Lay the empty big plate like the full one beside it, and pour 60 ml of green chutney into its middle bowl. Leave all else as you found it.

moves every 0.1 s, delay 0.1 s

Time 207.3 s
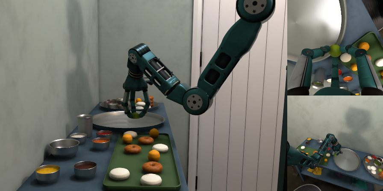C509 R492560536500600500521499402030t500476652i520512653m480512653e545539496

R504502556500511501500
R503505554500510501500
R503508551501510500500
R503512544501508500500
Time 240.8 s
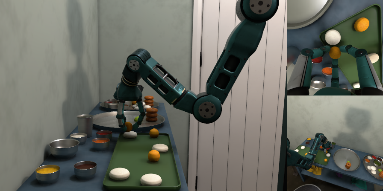C509 R486564508500600500553500415031t500476652i520512652m479512652e550543483

R500497556501505500500
R499498556501505500500
R499499556501504500500
R499500556500504500500
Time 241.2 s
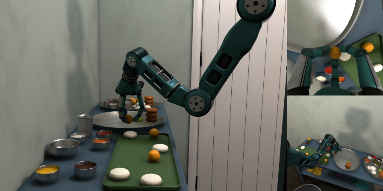C509 R486563531500600500547500412031t500476652i520512652m479512652e546540492

R499500555
R499499556501502500500
R499499556
R499500555501501501500
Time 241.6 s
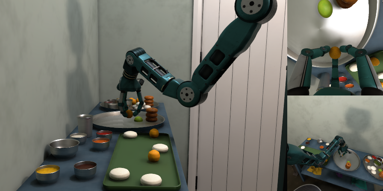C509 R485563554501600500544499410031t500476652i520512652m479512652e542535504

R499500555
R499500556
R499502556
R499504555501499500500
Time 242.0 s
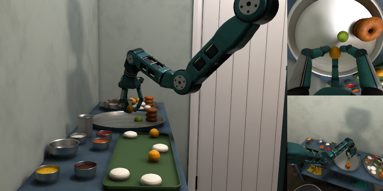C509 R485563578500600499543499410031t500476652i520512652m479512652e539526517

R499508551501498500500
R498511545
R499515531501499501500
R499516517i494496497m506495497
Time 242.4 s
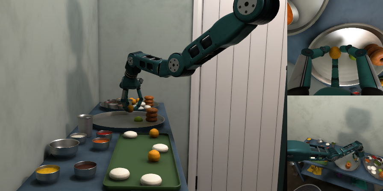C509 R485567598501600499545499410031t500476652i520512652m479512652e536511531

R499514506i494496497m506495497
R498509501i494496497m506495497
R499505499i494496497m506495497
Ri494496497m505495497
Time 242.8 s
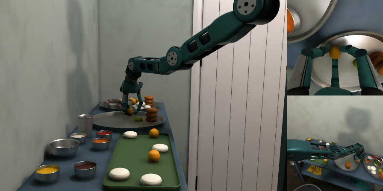C509 R485572601500600500545500411030t500476652i520512652m480512652e535506535

R500501500m505495498
Ri494496498m505495498
Ri494496498m506495498
Rt500504499i496497498m504496498
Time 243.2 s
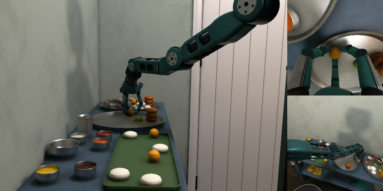C509 R485572601500600500545500411031t500476652i520512652m479512652e535506535

R499499500t500501499i498499499m501499499
Rt500499500i501500500m499500500
R500498500t500499500m499501500
R500498500t500498500i502501500m498501500
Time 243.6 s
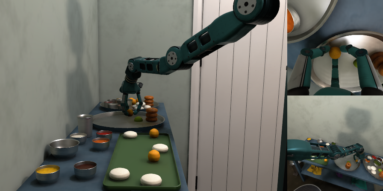C509 R484572601500600500545500411033t500475652i521512652m478513652e535505535

R500498500t500498500i502501500m498501500
R500497499t500498500i502501500m498501500
R500492499i502501500
R500485498t500499500i502501500m499501500
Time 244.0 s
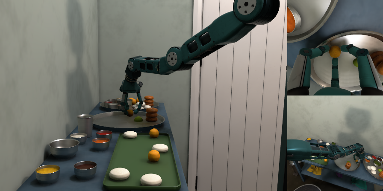C509 R484571601500600500545500411038t500473652i523513652m476514652e535506535

R502478494500499500500t500499500
R504477485
R508480473500498500500
R511483463499498499500
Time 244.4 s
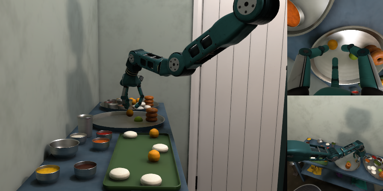C509 R485562597499600501546501411040t500472652i525514652m475514652e536511532

R514488454499497499500
R514491450500496500500
R515496448500495500500
R515498447499495499500
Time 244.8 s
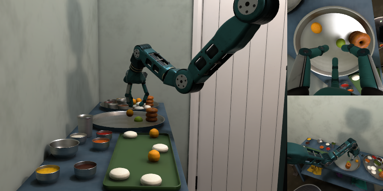C509 R491557578499600501550501414040t500471652i525514652m475514652e542526521

R515500447499495499500
R515500447499495499500
R515501447499494499500
R515501447499493499500
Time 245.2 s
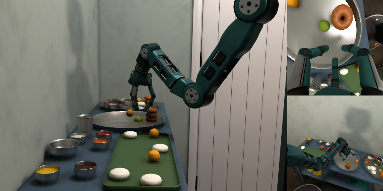C509 R497557556500600501557501417040t500471652i525514652m475514652e548537508

R515501447499493500500
R515501447499492500500
R515502447499491499500
R514503448499490499500
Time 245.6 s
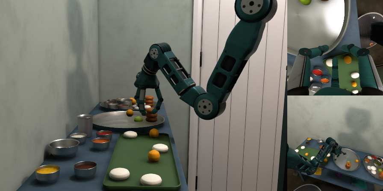C509 R504557534499600501565501424040t500471652i525514652m475514652e556544496

R513505452499490500500
R512507458499490500500
R508508471500493500500
R504509485500496500500
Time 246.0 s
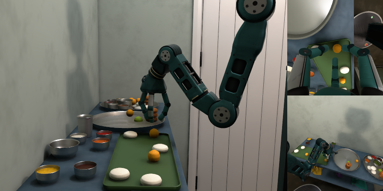C509 R510560515500600500575501434040t500471652i525514652m475514652e565548486

R501507494
hold
hold
R500500500
hold
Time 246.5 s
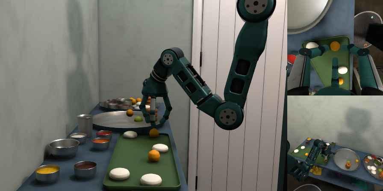C509 R510562512500600500576501436040t500471652i525514652m475514652e569549483

hold
R499506500t500498500i502501500m498501500
R499513500
R500519500
R500521500
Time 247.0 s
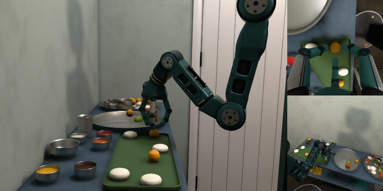C509 R510565512500600500576501436044t500470652i526515652m474515652e571549483

R500518500500500500500
R500513500
hold
hold
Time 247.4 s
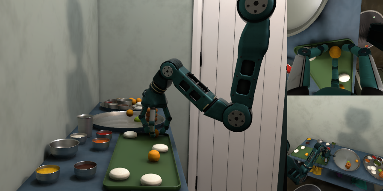C509 R510572512500600500577500436044t500470652i527515653m474515652e575550481

R500500500
hold
Rt500502500i497499500m502499500
Rt500504500i496497500m504497500
Rt500504500
Rt500504500i496497500m504497500
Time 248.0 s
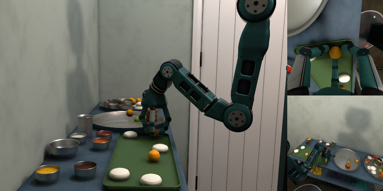C509 R510572512500600500576500436039t500472652i524514653m476514653e576550481

Rt500504500i496497500m504497500
Rt500504500i496497500m504497500
Rt500504501i500500499m500500499
Rt500502499i495497498m504497498
Rt500504497i492495496m508495496
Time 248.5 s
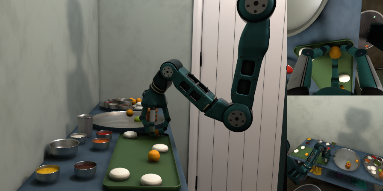C509 R510572512500600500576500436032t500476653i521512653m479512653e576550481

hold
hold
Rt500504499
R500499500
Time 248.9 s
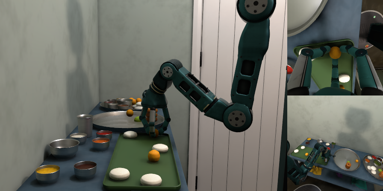C509 R510572512500600500576500436030t500477651i520512652m480512652e576550481

R500496500m507496498
R500490500
R500482501
R499474502
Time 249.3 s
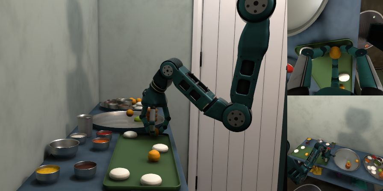C509 R510570512500600500577500436030t500476652i520512652m480512652e575550481

R498471508500503500500
R497472517500507500500
R495478531499512499500
R493485543499515499500
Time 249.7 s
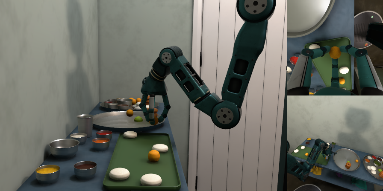C509 R509559516499600500574501432030t500476652i520512652m480512653e566548485

R491492551500518500500
R491497555501518500500
R491500557501518500500
R491500557501517500500
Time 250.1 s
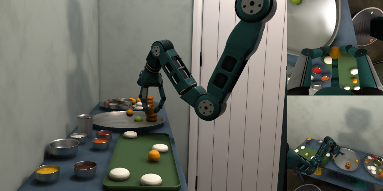C509 R506555536500600499555499417030t500476652i520512652m480512653e555543496

R490500557501516500500
R490500558501515500500
R490500558501514500500
R490500557501513501500
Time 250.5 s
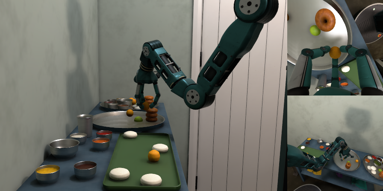C509 R502555559501600499534499406030t500476652i520512652m480512653e548536508

R490500557501513501500
R490502556501512500500
R491506550501511500500i494496498m507496497
R492512542501509500500
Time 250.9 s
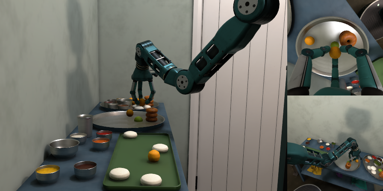C509 R498555583501600499516499401030t500476652i520512652m480512653e542524523

R494521531501506501500
R496528519502504501500
R498530509
R498527502
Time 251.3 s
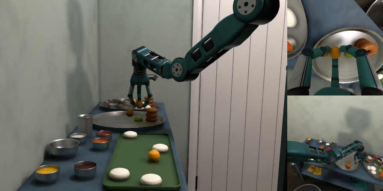C509 R496563597500600499506499400030t500476652i520512652m480512652e539516530

R499520500
R499513499
R499506499
R500502499
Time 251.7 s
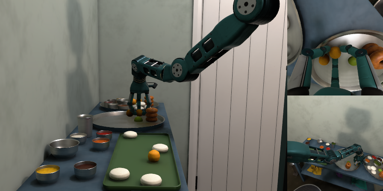C509 R496572598500600500506500400030t500476652i520512652m480512652e539516530

hold
hold
Ri495497498m505497498
R500499500t500501499i498499499m502499499
R499498500t500499500i501500500m499500500
